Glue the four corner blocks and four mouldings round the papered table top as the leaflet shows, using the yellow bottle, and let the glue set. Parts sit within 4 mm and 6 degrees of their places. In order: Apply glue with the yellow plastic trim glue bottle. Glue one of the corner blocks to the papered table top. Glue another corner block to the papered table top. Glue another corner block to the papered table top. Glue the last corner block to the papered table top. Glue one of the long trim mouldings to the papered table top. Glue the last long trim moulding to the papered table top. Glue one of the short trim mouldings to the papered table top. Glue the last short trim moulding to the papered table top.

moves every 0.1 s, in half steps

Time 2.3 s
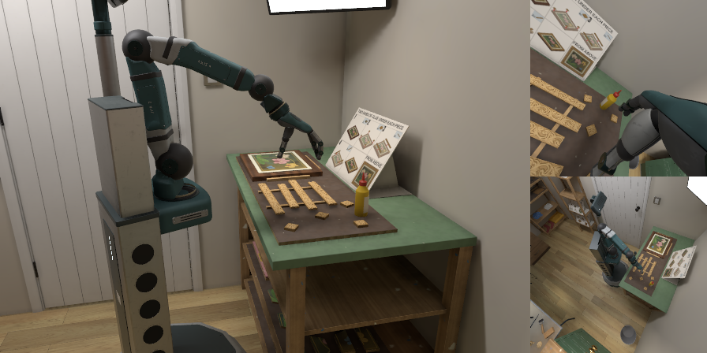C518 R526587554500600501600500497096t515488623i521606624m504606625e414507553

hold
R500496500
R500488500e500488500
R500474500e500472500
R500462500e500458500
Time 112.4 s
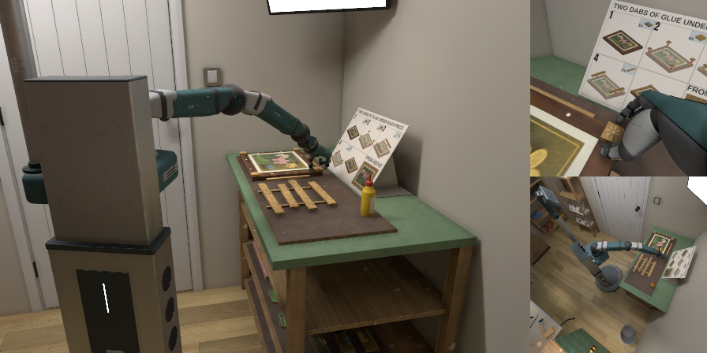C518 R556631658491589544598500520034t516513625i515579626m506545568e474547573

Rt499493499i500500499m500500506
Rt499496499
R499496498m500499504
R497476493t499500500
R491452482500500500500t499503500
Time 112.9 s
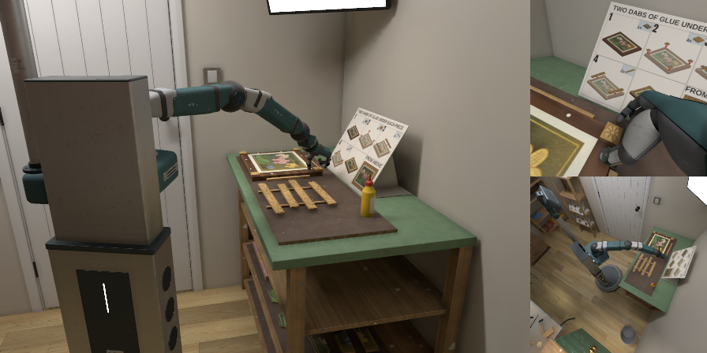C518 R555628658491589544598500520037t515509624i515578625m506544574e473544573

R471446451500502500500t500506501
R452452420500504500500
R441460403501506502500
R442464405501506502500t500502500
R452474425499506503500
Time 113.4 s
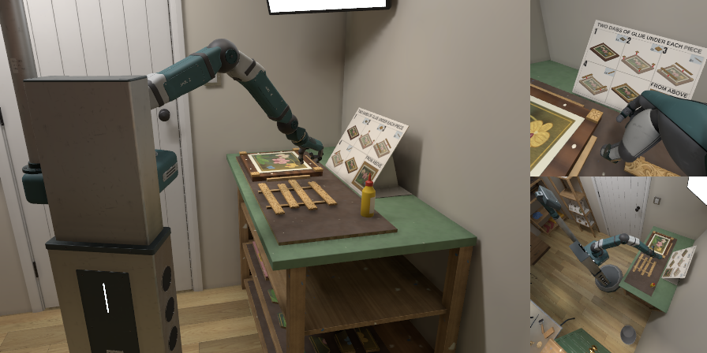C518 R544618639494589545599499516032t515514625i515578625m506544574e470514566

R465480445
R482490471
R492496490500500500500
hold
hold
hold
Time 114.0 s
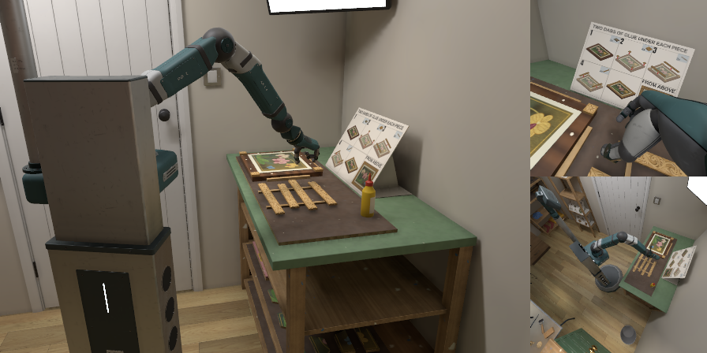C518 R540615632494589545599500514031t515515624i515578625m506544574e467506562

B493500500
B480500500
B464500498
R500496494 B451500497
B442500496
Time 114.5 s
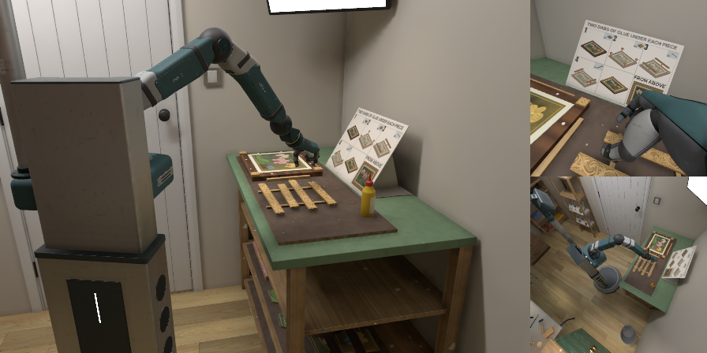C518 R538615620494589545599500514031t515515624i515578625m506544574e466506550

B439500497
B440500497
B446500498
B456500498
B470500499
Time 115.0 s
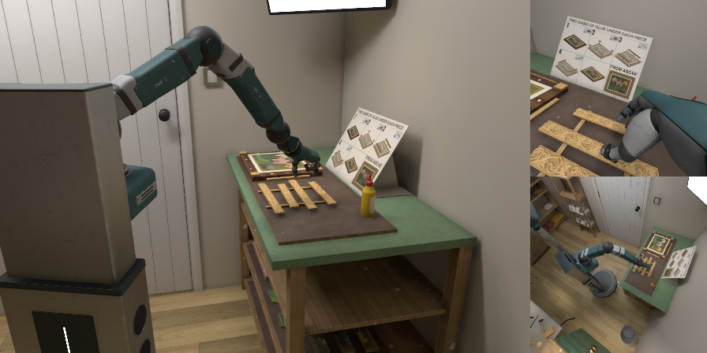C518 R535615590494589545599500513031t515515624i515578625m506544574e462506522

B486500499
hold
hold
hold
hold
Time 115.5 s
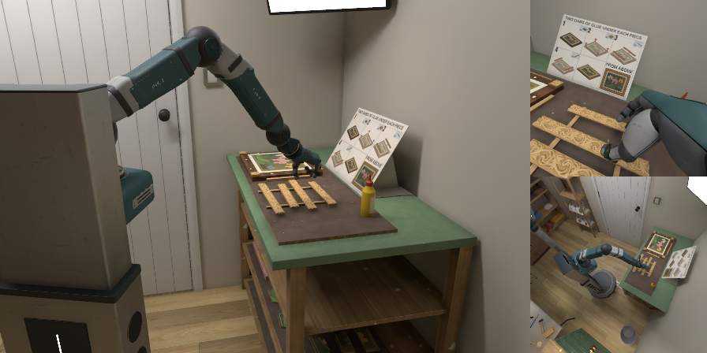C518 R535615587494589545599500513031t515515624i515578625m506544574e462506518

hold
hold
hold
hold
R497514514t500503500i500497500
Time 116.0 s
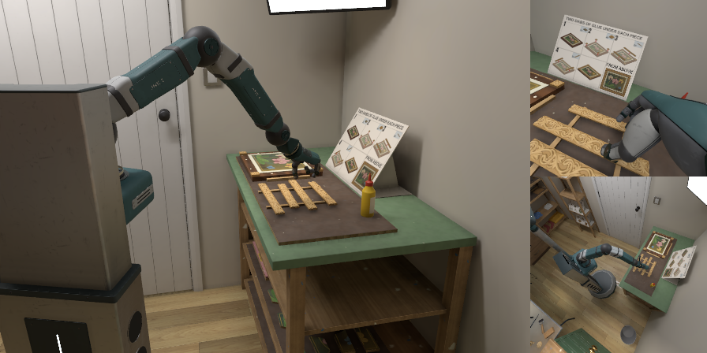C518 R535615587494589545599500513031t515515624i515578625m506544574e462506518

R494528528501498502500t501504500i501496500
R494540528500496500500t500503500i500498500
R497538519t500505500i500495500m500500499
R499524507t500499500i500500501m500499500
Rt500499500m500500501
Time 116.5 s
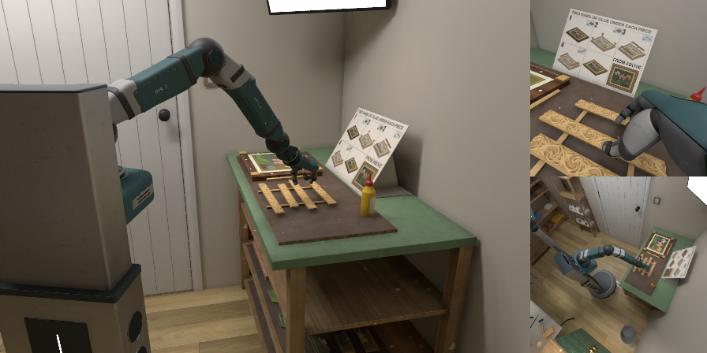C518 R534623592493589545599500515024t515520624i515574625m506543574e463513522

Ri500502500m500500501
hold
R499504503
R497520514500498500500
R498536527500496500500
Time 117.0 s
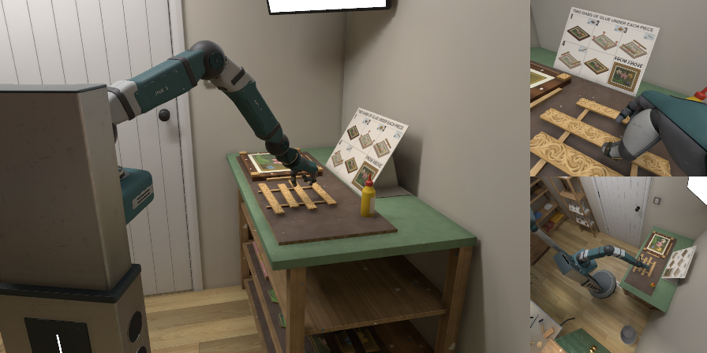C518 R533625594493589545599500516027t515518624i515575625m506543575e464515523

R498546531500496500500
R498548527
R498538516500498500500
R499526507
R501514502
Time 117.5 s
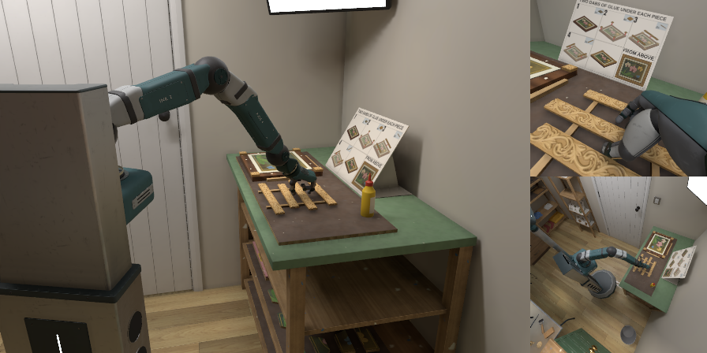C518 R533635598491589545598500518027t515518624i515576625m506543575e465525526

hold
R500500500
hold
Rt500505500i500496500
hold
Rt500505500i500496500
Rt500504500i500496500
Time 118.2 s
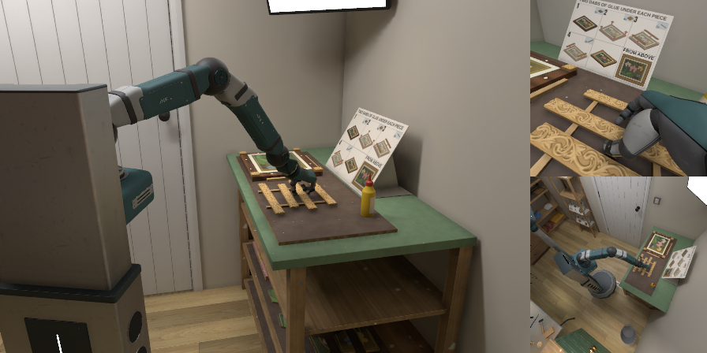C518 R533635599491589545598500518021t515522624i515572625m506543575e465525527

Rt500504500i500496500
Rt500504500i500496500
Rt500504500i500496500
Rt500499500i500496500
Rt500503499i500497499
Rt501509498i501492498m500500497
Rt501516496i501487496
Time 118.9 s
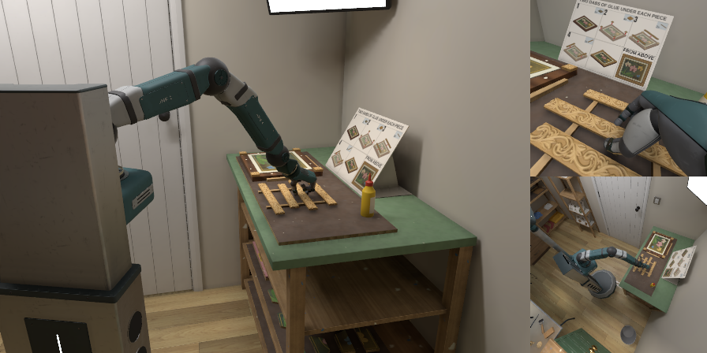C518 R533635599491589545598500518014t515526624i516567625m506543573e465525527

Rt501516496i501486496m500500497
Rt501516496i502485496m500500497
Rm500500497
Rm500500497
Rm500500497
hold
R500496500m500500497
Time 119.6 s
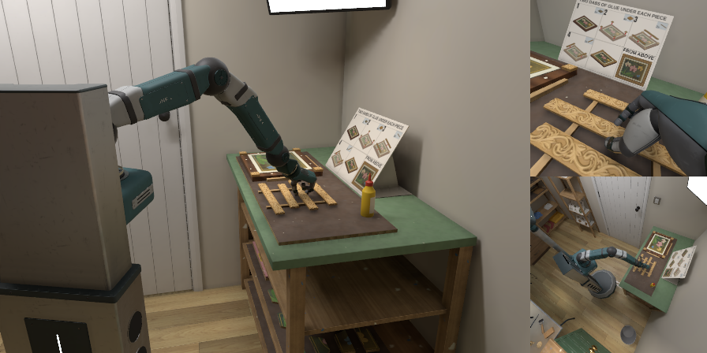C518 R533635599491589545598500518013t515527624i516567625m506544567e465525527

R497474510
R492452527501498502500m500500497
R478444567499494507500
R466454602496492512500
R461462622496490512500m500501498
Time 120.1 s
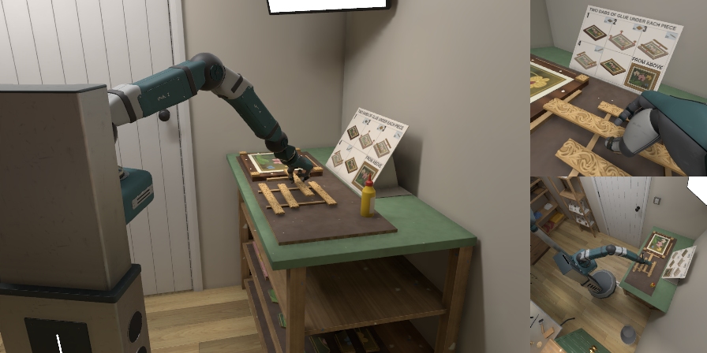C518 R529626611486589544597505522013t515527624i516567625m506544564e461523530

R462466619496492512500
R468472595497494510500
R477480566499496507500
R487490536
hold
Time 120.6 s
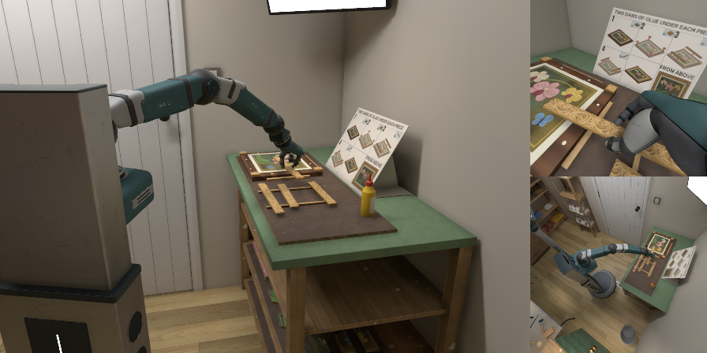C518 R522620632477588541596513526014t515527624i516567625m506545563e457533537

hold
hold
hold
B506500500
B516500499
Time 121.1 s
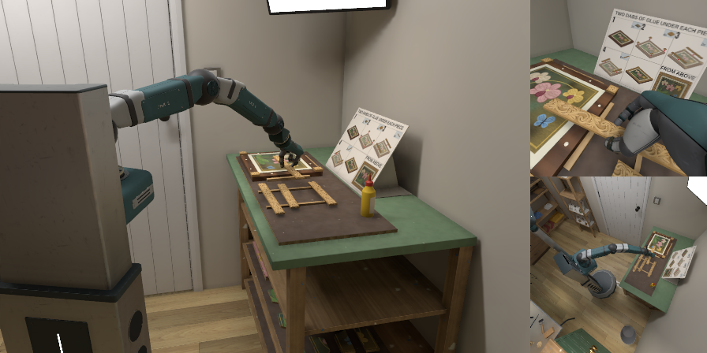C518 R522619633477588541596513526014t515527624i516567625m506545563e457533538

B528500498
B538500498
R501500502 B548500498
B557500497
B563500496
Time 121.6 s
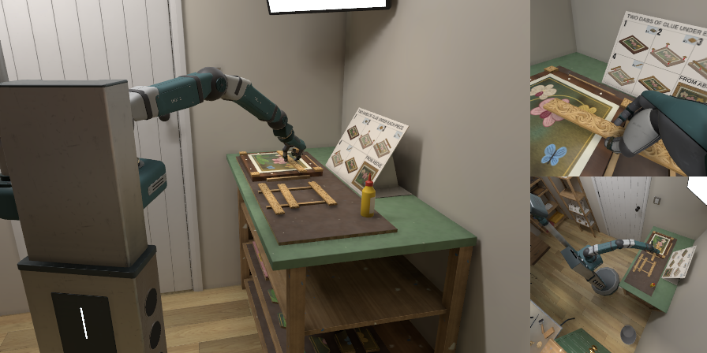C518 R527619655477588541596513525014t515527624i516567625m506545563e461533558

B568500496
B570500496
B571500495
B569500495
B565500496
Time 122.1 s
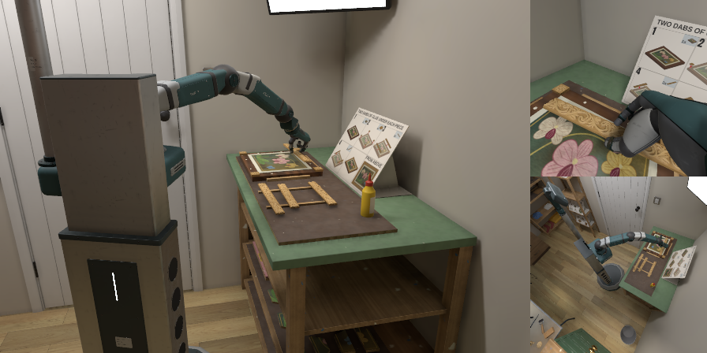C518 R535620688478588541596513524014t515527624i516567625m506545563e467533592

B560500496
B552500496
B542500497
B532500498
B520500499
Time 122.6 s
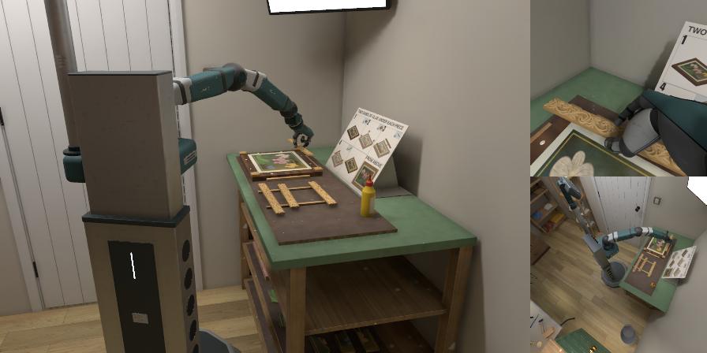C518 R541620709478588542596513523014t515527624i516567625m506545563e472533616

B509500500
hold
hold
hold
hold
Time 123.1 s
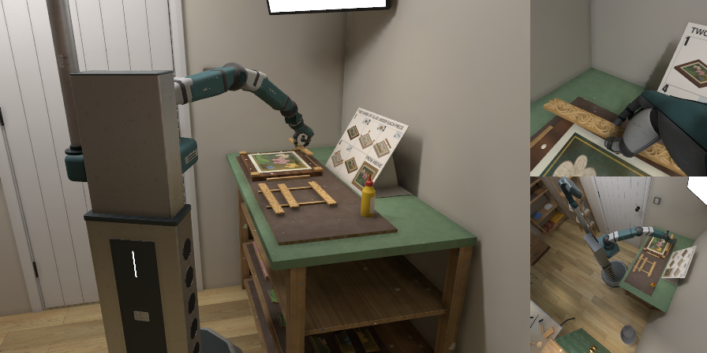C518 R541620710478588542596513523014t515527624i516567625m506545563e473533618

R510502483500502500500
R520504464500504500500
R528512447499506498500
R530520447499506498500
R521530461
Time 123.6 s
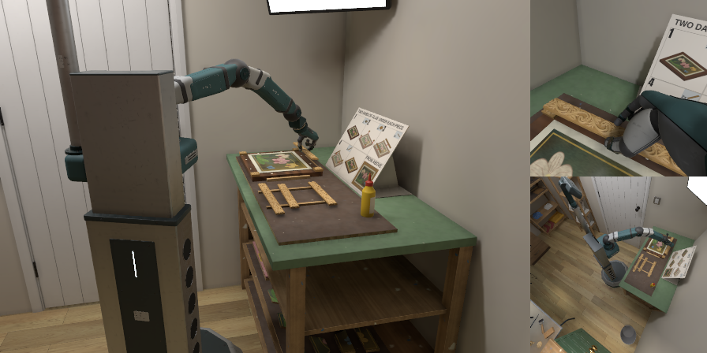C518 R546623700481589542597512519014t515527624i516567625m506545563e475530615

R509532481500502500500
R502522495t503515496
R502508499
R502498499500500500500
hold
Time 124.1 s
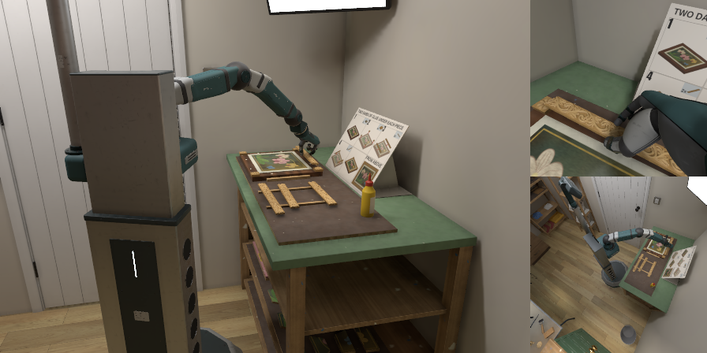C518 R547627699481589542598512519014t516527624i516567625m506545563e476532614

hold
hold
R500500500499498498500
R500500500498496496500
R499504498498496496500
